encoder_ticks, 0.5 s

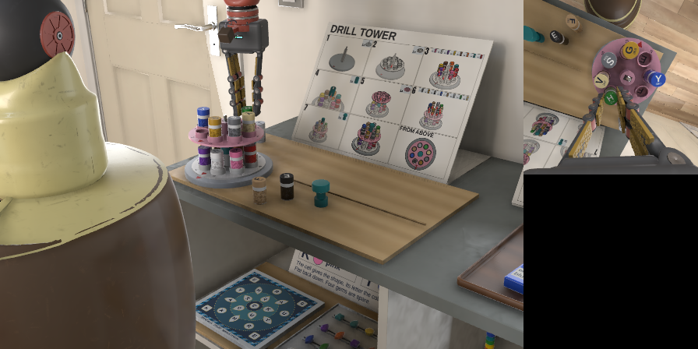R joints -20 22 34 83 0 41 -4, 593 212 146, 0 0 -100, -40 91 0, 25. Torso joints 305. Base. Camera -297 -745 550, 64 66 -40, 71 -71 -5
1815,2303,2434,2990,2051,2511,2007,25,305,0,0,2048

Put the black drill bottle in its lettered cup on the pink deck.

1815,2303,2435,2991,2049,2508,2010,36,305,0,0,2048
